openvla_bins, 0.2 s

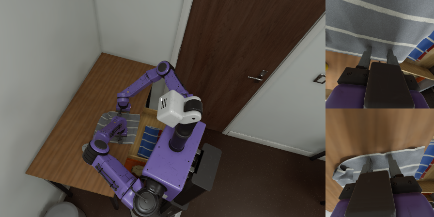R -287 46 1427, -14 56 82, 99 8 11, 46. L -290 204 1320, -14 56 82, 99 8 11, 46. Base. Camera 1365, 14 -56 -82

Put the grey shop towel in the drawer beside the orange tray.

127 129 128 128 128 128 114 128 128 128 128 128 128 114 128 128 128
